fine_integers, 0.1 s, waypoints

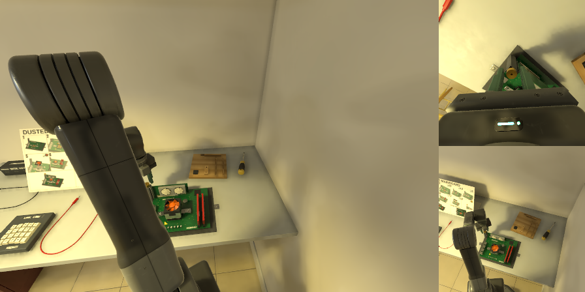R 498 -9 109, 0 0 -100, 39 -92 0, 34. Base. Camera -91 -42 651, 72 -39 -57, -48 -88 0
49784,-927,10950,30799,6189,-41,3376,0,0,0

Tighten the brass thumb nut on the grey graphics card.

49775,-955,12071,30765,6256,2,3376,61,-19,5
